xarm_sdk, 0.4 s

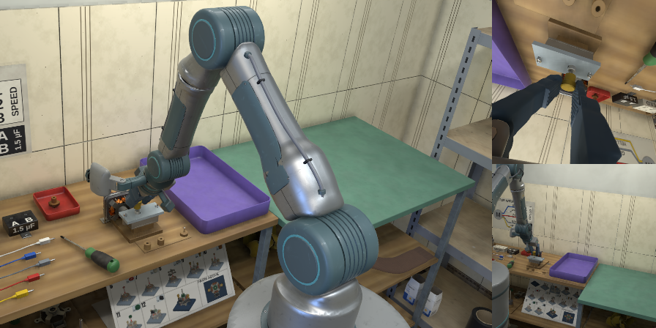R 640 -193 106, 60 -19 -77, 30 95 0, 22. Camera -208 717 930, 44 -76 -48, -82 -55 12
arm.set_servo_cartesian([640.4, -193.0, 105.6, -180.0, 39.4, 162.4])
arm.set_gripper_position(207)

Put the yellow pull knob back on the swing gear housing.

arm.set_servo_cartesian([640.4, -192.4, 92.1, -180.0, 39.3, 162.4])
arm.set_gripper_position(0)
